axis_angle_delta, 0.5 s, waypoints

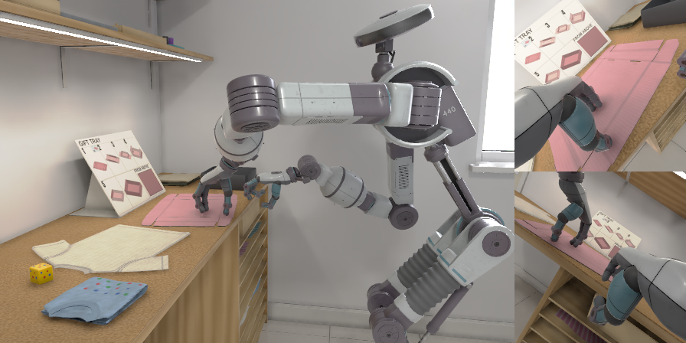R 588 -176 0, 47 8 -88, 87 14 48, 23, tips 25 28 134, 25 89 135, 8 55 93. L 702 4 23, 0 0 -100, -94 35 0, 69, tips 21 -13 153, 29 -103 154, 6 -103 154. Base. Camera 310 1510 428, 16 -97 -17, -99 -16 0

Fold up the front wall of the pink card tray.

right position: 0.1 0.0 -0.6; rotation: -0.82 -0.50 -0.27 0.1; gripper: 2.4; thumb: 0.0 0.0 0.0; index: 0.0 0.0 0.0; middle: 0.0 0.0 0.0
left position: -0.8 0.0 -0.3; rotation: 0.07 0.46 -0.89 0.7; gripper: 7.0; thumb: 0.0 0.1 0.0; index: 0.0 -0.1 0.1; middle: 0.0 0.2 0.0
